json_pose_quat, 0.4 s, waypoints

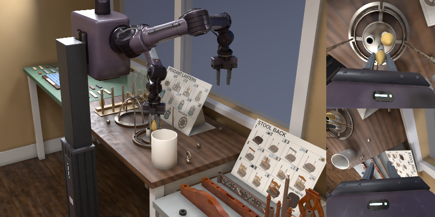R 500 -327 365, 0 0 -100, 93 -38 0, 38. L 282 -65 95, 0 0 -100, 74 -67 0, 30. Base. Camera -725 -1724 990, 50 78 -38, 84 -54 0
{"right": {"position": [0.500, -0.327, 0.365], "rotation": [0.002, 0.830, 0.558, 0.002], "gripper": 0.038}, "left": {"position": [0.282, -0.065, 0.095], "rotation": [0.002, 0.915, 0.404, -0.001], "gripper": 0.030}, "base": [0.000, 0.000, 0.000]}

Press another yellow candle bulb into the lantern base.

{"right": {"position": [0.499, -0.327, 0.366], "rotation": [0.002, 0.830, 0.558, 0.001]}, "left": {"position": [0.281, -0.064, 0.086], "rotation": [0.001, 0.915, 0.404, 0.000], "gripper": 0.000}}
